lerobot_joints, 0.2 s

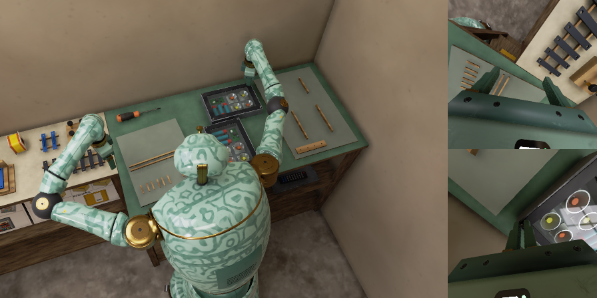R joints 104 49 -56 49 120 -139 -1, 646 -509 855, 0 0 -100, -76 65 0, 8. L joints 122 51 -79 109 153 -134 32, 524 241 916, 0 0 -100, 98 21 0, 90. Torso joints 120. Base. Camera -295 251 2138, 44 -30 -85, -50 -86 5
{"right_j1.pos": 104.4, "right_j2.pos": 48.8, "right_j3.pos": -56.5, "right_j4.pos": 49.2, "right_j5.pos": 120.3, "right_j6.pos": -138.7, "right_j7.pos": -1.0, "right_grip.pos": 8, "left_j1.pos": 121.7, "left_j2.pos": 50.8, "left_j3.pos": -79.3, "left_j4.pos": 108.5, "left_j5.pos": 152.8, "left_j6.pos": -134.2, "left_j7.pos": 32.1, "left_grip.pos": 82, "t1.pos": 119.8, "forward.pos": 0.0, "left.pos": 0.0, "turn_left.pos": 0.0}

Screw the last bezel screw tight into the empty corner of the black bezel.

{"right_j1.pos": 106.3, "right_j2.pos": 49.5, "right_j3.pos": -61.4, "right_j4.pos": 49.4, "right_j5.pos": 121.3, "right_j6.pos": -135.7, "right_j7.pos": 26.2, "right_grip.pos": 7, "left_j1.pos": 121.8, "left_j2.pos": 50.8, "left_j3.pos": -79.4, "left_j4.pos": 108.5, "left_j5.pos": 152.8, "left_j6.pos": -134.3, "left_j7.pos": 32.1, "left_grip.pos": 82, "t1.pos": 119.7, "forward.pos": 0.1, "left.pos": -0.1, "turn_left.pos": 0.0}
